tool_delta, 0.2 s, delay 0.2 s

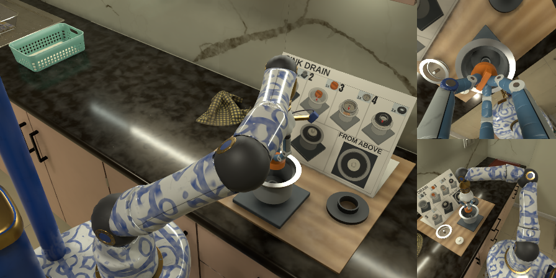R 148 772 866, 0 100 1, -43 1 -90, 7, tips 0 -18 146, 8 4 144, -6 5 146. Base. Camera 954, -2 64 77, 100 3 0

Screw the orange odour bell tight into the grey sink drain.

R499501535500500500493t500515494i497492497m507486493 B500500500
